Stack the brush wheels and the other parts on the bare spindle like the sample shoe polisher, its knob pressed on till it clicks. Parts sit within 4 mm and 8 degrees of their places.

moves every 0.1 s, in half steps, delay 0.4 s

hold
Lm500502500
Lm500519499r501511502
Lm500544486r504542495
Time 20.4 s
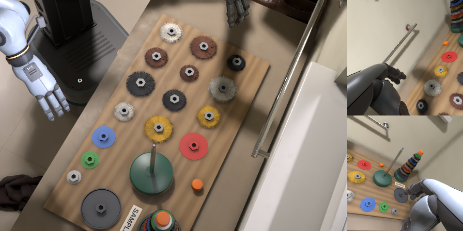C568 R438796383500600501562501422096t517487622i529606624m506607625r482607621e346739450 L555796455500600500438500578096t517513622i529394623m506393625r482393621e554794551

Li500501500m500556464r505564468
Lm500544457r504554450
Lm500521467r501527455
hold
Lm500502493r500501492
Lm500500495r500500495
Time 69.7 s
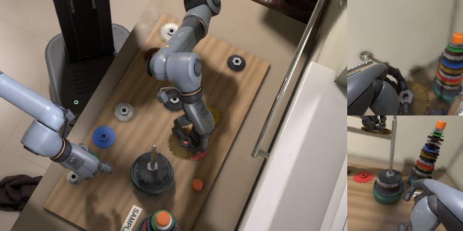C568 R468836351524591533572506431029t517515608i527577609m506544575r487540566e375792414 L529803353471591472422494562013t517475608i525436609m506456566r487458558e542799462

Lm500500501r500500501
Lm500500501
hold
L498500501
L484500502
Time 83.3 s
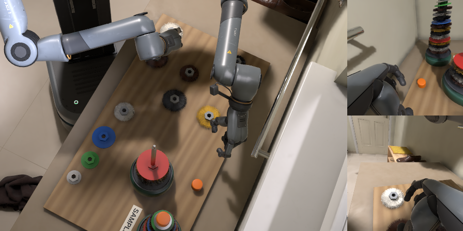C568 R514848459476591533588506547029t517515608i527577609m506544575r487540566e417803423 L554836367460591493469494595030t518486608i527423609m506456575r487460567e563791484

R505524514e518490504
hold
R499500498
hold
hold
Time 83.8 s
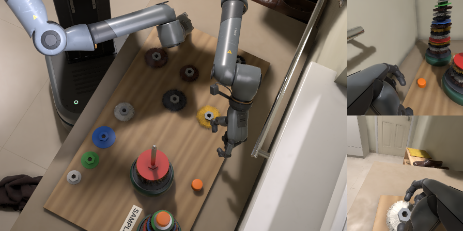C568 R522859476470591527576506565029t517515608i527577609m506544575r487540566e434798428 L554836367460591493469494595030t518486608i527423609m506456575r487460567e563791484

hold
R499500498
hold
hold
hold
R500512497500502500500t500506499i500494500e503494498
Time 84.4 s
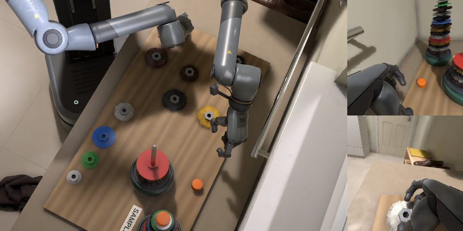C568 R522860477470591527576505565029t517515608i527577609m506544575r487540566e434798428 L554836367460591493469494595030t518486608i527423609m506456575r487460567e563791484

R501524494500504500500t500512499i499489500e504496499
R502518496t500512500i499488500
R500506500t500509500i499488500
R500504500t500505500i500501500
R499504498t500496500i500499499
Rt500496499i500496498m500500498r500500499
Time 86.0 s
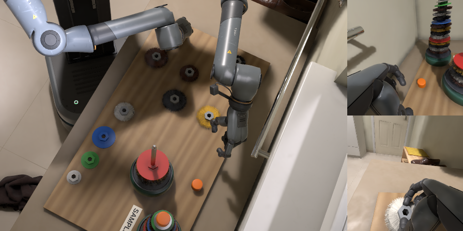C568 R521859474471591529579505561012t517525608i525564609m506544569r487541562e432797425 L554836367460591493469494595030t518486608i527423609m506456575r487460567e563791484

R469464416500532500500t500504498m500501498r500501499
R470464413500530500500t501505498i499492496r500501499
R470466413500530500500t501504498e439480478
R471466412500532500500t501501499i500494498r500501499
R472466413500532500500t501500499i500495498
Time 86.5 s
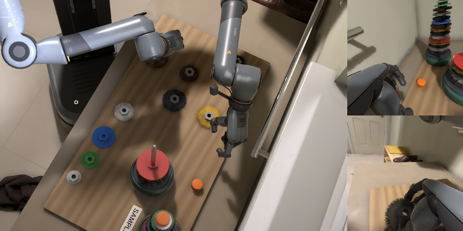C568 R514845453480591535592506538012t517525608i525564609m506544565r487541558e414793413 L553836367460591493469494595030t518486608i527423609m506456575r487460567e563791484

R471466414502530499500m500500501r500500501
R470466413500530500500
R468466414501532502500
R466466415500534500500
R465466416500534500500
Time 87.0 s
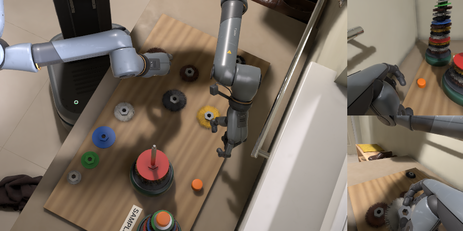C568 R506836429492591540599505508013t517525608i525564610m506545564r486543557e397789408 L553836367460591493469494595030t518486608i527423609m506456575r487460567e563791484

R463466418500534500500
R465466416500534500500
R468466414500532500500e472474496
R474466412500530500500
R478466411500528500500
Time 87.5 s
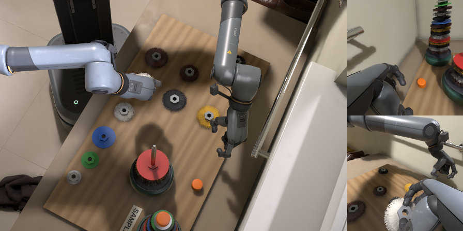C568 R498826405504591541597505477013t518524608i525563609m506545565r487542558e384784407 L553836367460591493469494595030t518486608i527423609m506456575r487460567e563791484

R483468410500528500500
R487468410498526501500
R489466408498526501500
R493466410500526500500
R496466411499526498500t500502499m500500501
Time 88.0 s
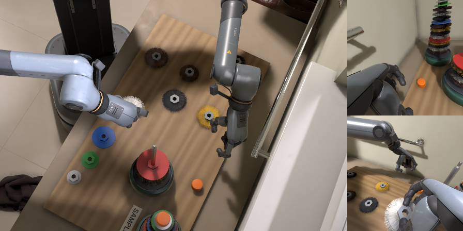C568 R490817381516591538586506449013t518524608i525563609m506545565r487542558e377778406 L553836367460591493469494595030t518486608i527423609m506456575r487460567e563791484

R500464410499526498500
R506464411500528500500e541472484
R511460414498530501500t500503498i499494497m500500499e545464484
R523458428498530501500r500500499
R535456444498530501500t501504498i500493496m500500498
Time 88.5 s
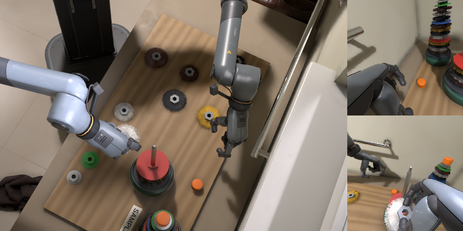C568 R487808355525591533571506429013t518524608i525563609m506545565r487542558e381773403 L553836367460591493469494595030t518486608i527423609m506456575r487460567e563791484

R547456470497528500500t501505498i499492496
R555458496497526500500i499491496
R547464520500518500500
R532470529500510500500t501504498i500492496r500501499
R516482521497504500500i499491496
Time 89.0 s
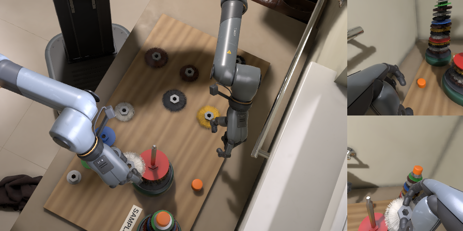C568 R492797333532591525549507413013t517525608i525564609m506545565r487542557e395765400 L553836367460591493469494595030t518486608i527423609m506456575r487460567e563791484

Rt501502498i500493497
R500500500500500500500t500501498i499494497
Rt500500499i499495498r500499501
R501500502m500500501
R505502514r500499502
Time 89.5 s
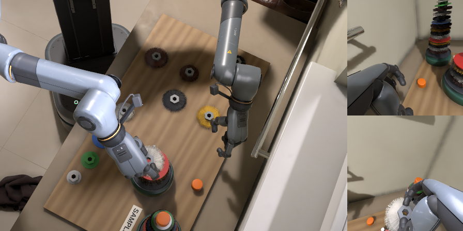C568 R503789336536591519536506407012t517525608i525564610m506545564r486543556e402761399 L554836367460591493469494595030t518486608i527423609m506456575r487460567e563791484

R508502527m500500502
R512504539
R515504544
R515506536
R510508523
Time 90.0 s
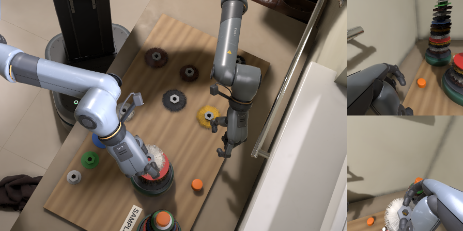C568 R504789337536591519536506407013t517524608i525563609m506545564r487542557e402761399 L554836367460591493469494595030t518486608i527423609m506456575r487460567e563791484

R503512510
R500516503
R500520500e496502501
R500520500
R500520500
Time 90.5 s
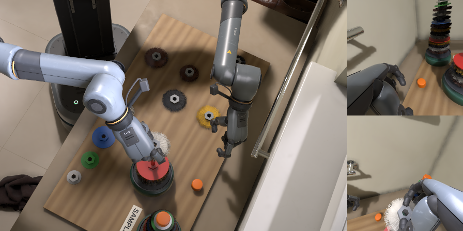C568 R507790346536591519536506407013t517524608i525563609m506545566r487542558e401764400 L554836367460591493469494595030t518486608i527423609m506456575r487460567e563791484

R500526500
R500546500
R499568498t501502499
R499584498
R502592499
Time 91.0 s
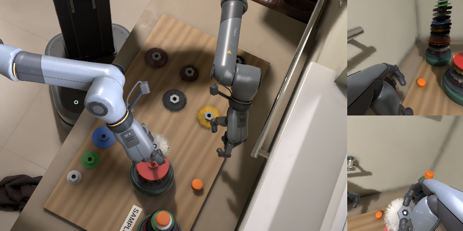C568 R507796347536591519536506407013t517524608i525563609m506545566r487542558e400766400 L553836367460591493469494595030t518486608i527423609m506456575r487460567e563791484

R502592499
R500584500e504532512
R502564499e504522509
R502544499e505516506
R500522500500502500500
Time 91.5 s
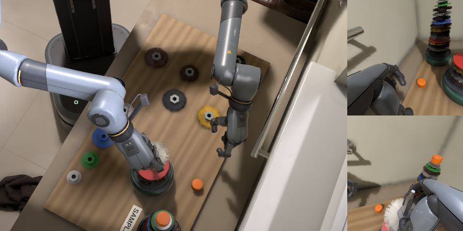C568 R507815347536591519536506407013t518524608i525563609m506545566r487542558e400775402 L553835367460591493469494595030t518486608i527423609m506456575r487460567e563791484

hold
hold
Rt500503498
Rt500502499
hold
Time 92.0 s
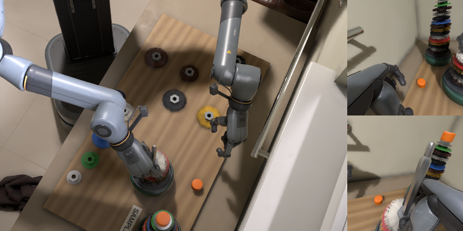C568 R507830347536591519535506407013t518524608i525563609m506545566r487542558e401781404 L553836367460591493469494595030t518486608i527423609m506456575r487460567e563791484

R500500497t500501499i500498499 L494504509
R500504497t501500500i500499500 L484512525500498500500
Rt500499500i500501500 L472520543500494500500
Rt500498500i500502500 L461526562500490500500
Rt500497500i500503500 L454526572500484500500
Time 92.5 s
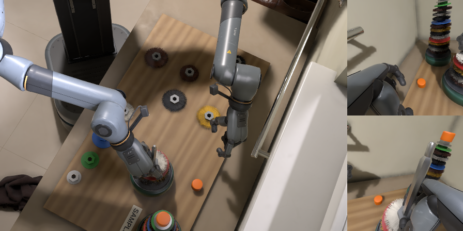C568 R507830347536591519535506407013t517524608i525563610m506545566r487542558e401781404 L553835367460591493469494595030t518486608i527423609m506456575r487460567e563791484

Rt500497500i500503500 L452526576500480500500
R492496496500498500500t500491500i501510499m500499503r500499503 L452526576500480500500
R476484491500496500500t499488503i501512499m500500505r500499505 L449526576500480500500
R457474490500490500500t499491502m500500506r500499505 L449526576500478500500
R438474497500478500500t500499500m500500506r500499505 L451530574500478500500e464528569
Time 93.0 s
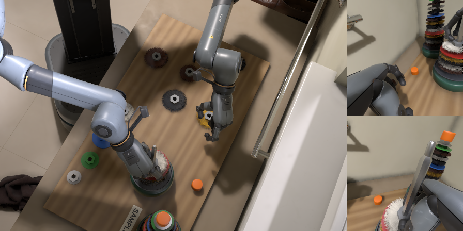C568 R507830347536591519535506407017t518522608i526565610m506545566r487542558e402781404 L544841382461591488460495591030t518486608i527423609m506456575r487460567e563796498

R433478510502472499500t500503498r500499504 L453538570501480502500
R442488526502468499500t500504498 L456546565503480500500
R453498540500466500500m500500501 L467550550502484499500
R461504552500468500500m500500501e449490508 L483548530500492500500
R466512558501468502500 L492536513
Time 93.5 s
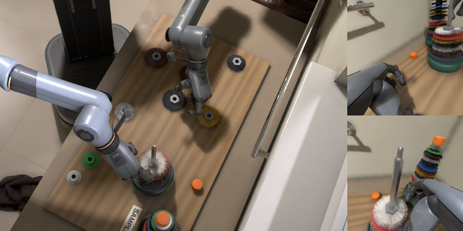C568 R496825346533591523546506411032t517512609i527578609m506544573r487541564e393778403 L530848403464591480442495581030t518486608i527423609m506456575r487460567e555804519

R467516560501466502500 L498516504500500500500
R468520561501466502500
R468522561501468502500
R467522562503468500500
R466522565503466500500 L500500500
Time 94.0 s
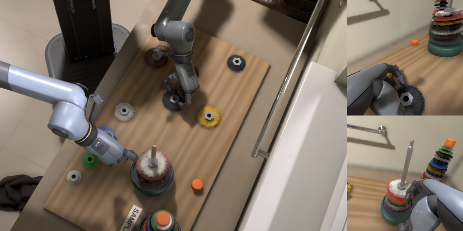C568 R484826359525591532571505429029t517515608i527578609m506544575r487540566e378776405 L524859412466591477434494575030t518486608i527423609m506456575r487460567e545810530

R464524569500468500500
R458524571500470500500
R459520566501476502500e463494518
R466514551501484502500
R477508532
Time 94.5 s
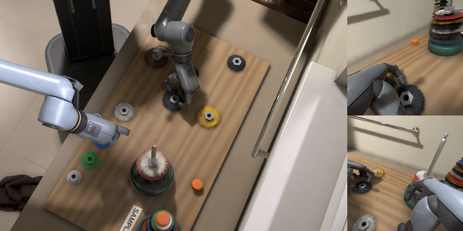C568 R475832377514591538589505455029t517515608i527578609m506544575r487540566e368777409 L524860412466591477434494575030t518486608i527423609m506456575r487460567e544810530

R490504513
hold
hold
hold
R500498500500498500500 L500514500t500495499i500505500
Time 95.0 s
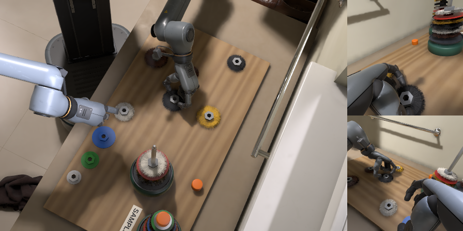C568 R466835391508591540595506469029t517515608i527578609m506544575r487540566e359776414 L524859412466591477434494575030t518486608i527423609m506456575r487460567e544810530

L498524501t500489499i499511500
L498518501t500488500i499512500
L501508502t500490500i499512500
Li500499500
hold
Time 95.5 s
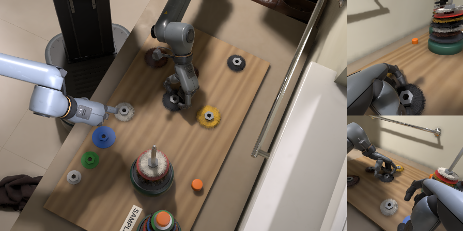C568 R466836391507591540595506470029t517515608i527578609m506544575r487540566e359776414 L524862412466591477434494575026t518483608i527425609m506456575r487460567e544810530

L498504501t500505499i500503498m500500499
Lt499504499i499509497m500500497r500500497
Lt500501499i499511496
L500498500i499507497m500500497r500500497
L500476497t500494499i499507498m500500497r500500497
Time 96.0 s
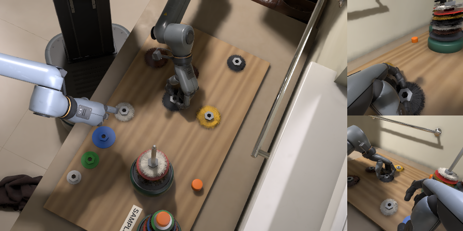C568 R465835391507591540595506470029t517515608i527578609m506544575r487540566e359776414 L524863412466591477434494575012t518472607i526431609m506456575r487460567e543811530

L502450489m500500497r500500497
R500500500 L505430466t500498499i500505499m500500497e528492464
L506418445t500500499m500500497r500500497e533494440
L510418433500498500500m500500497e526498425
L510424427i500504498r500499498e520500417
